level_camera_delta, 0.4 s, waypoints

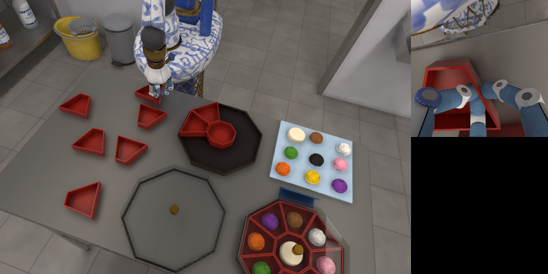R -124 729 689, 0 100 4, 50 4 -86, 0, tips 0 -8 143, 8 5 144, -6 1 142. Base. Camera 757, 6 83 56, 100 -7 0

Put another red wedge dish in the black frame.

R505458492500504500507t500515491i480488485m518491487 B500500500
